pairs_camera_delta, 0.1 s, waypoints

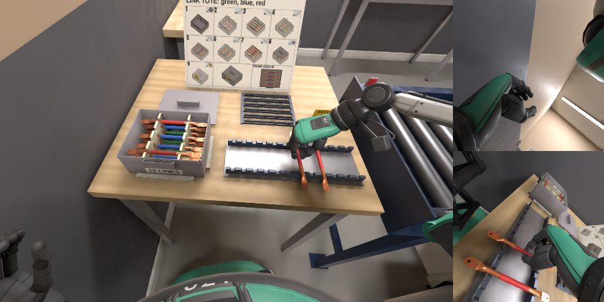R 206 13 548, -1 59 80, -100 -6 3, 0, tips 15 37 124, 16 57 126, 6 44 71, -10 40 63, -21 40 57. L -274 131 256, 34 -94 -7, 88 29 37, 21, tips 15 -29 124, 21 -64 126, 4 -65 125, -12 -65 122, -28 -67 110. Base. Head -10 49. Camera 481, 1 -59 -81

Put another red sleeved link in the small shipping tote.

R: position x=+0 y=-5 z=-6 rotation rx=+0.1 ry=+0.0 rz=+0.3 thumb thumb_x=+1 thumb_y=+10 thumb_z=-3 index index_x=+1 index_y=-10 index_z=-3 middle middle_x=+0 middle_y=+0 middle_z=-5 ring ring_x=+0 ring_y=+0 ring_z=-4 little little_x=+0 little_y=+0 little_z=-3 | L: position x=+0 y=+1 z=-1 grip=+1 thumb thumb_x=+0 thumb_y=+0 thumb_z=+0 little little_x=+0 little_y=+0 little_z=+0 | base forward=+0 left=+0 turn_left=+0.0 | head pan=+0.3 tilt=-0.3
